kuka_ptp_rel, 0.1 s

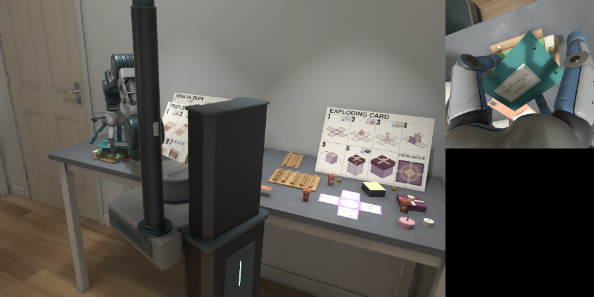R joints -2 16 35 85 -1 59 28, 660 -106 66, 1 1 -100, 75 -66 1, 106, tips 0 -62 158, 112 0 148, 0 64 157, -111 0 148. Torso joints 583. Base. Camera -678 553 557, 66 -68 -33, -71 -70 3

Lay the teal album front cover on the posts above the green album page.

PTP_REL {A1 -0.84, A2 0.88, A3 -0.07, A4 0.20, A5 0.57, A6 -0.27, A7 6.34}
GRIP(91.6)
